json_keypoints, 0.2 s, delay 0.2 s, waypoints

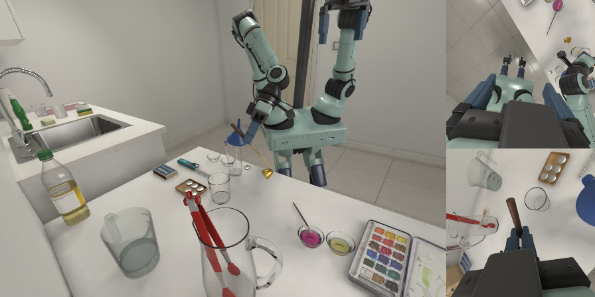R 348 -335 981, 35 -54 -77, -89 6 -45, 10. L 295 -39 1252, 0 0 -100, 0 -100 0, 94. Camera 985 -413 1266, -90 -1 -43, 4 99 -10
{"right": {"points": [305.9, -270.1, 1073.0, 360.8, -335.4, 987.3, 334.3, -333.6, 974.1]}, "left": {"points": [294.7, -38.8, 1372.0, 294.8, -95.9, 1252.0, 294.7, 18.1, 1252.0]}}

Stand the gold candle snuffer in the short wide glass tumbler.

{"right": {"points": [309.6, -293.8, 1077.8, 353.3, -382.0, 1008.4, 334.4, -384.2, 1002.2]}, "left": {"points": [294.8, -38.9, 1372.0, 294.8, -95.9, 1252.0, 294.8, 18.1, 1252.0]}}
